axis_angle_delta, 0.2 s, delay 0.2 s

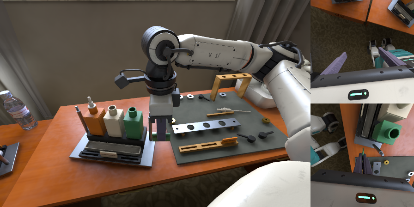R 352 -213 104, -3 -3 -100, 82 -57 0, 4. L 281 301 367, 0 0 -100, 0 -100 0, 128. Base. Head -34 37. Camera 142 -49 430, 66 -44 -61, -56 -83 0

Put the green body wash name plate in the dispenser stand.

right position: 2.8 8.9 -2.5; rotation: -0.09 -0.04 -0.99 5.5; gripper: 0.0
left position: 0.0 0.0 0.0; rotation: -0.78 0.61 0.10 0.1
base: 0.0 0.0 0.0
head: 0.1 0.0
